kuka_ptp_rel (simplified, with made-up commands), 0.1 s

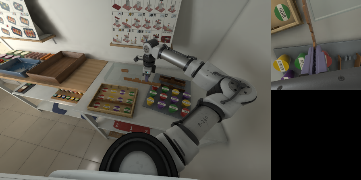R joints 60 102 -84 106 103 -93 -31, 719 -45 106, 1 0 -100, 98 -21 0, 3. Torso joints 605. Base. Camera 248 5 534, 65 4 -76, 6 -100 0

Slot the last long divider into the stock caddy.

PTP_REL {A1 -1.62, A2 0.48, A3 0.06, A4 1.92, A5 0.63, A6 0.37, A7 3.19}
GRIP(0.0)
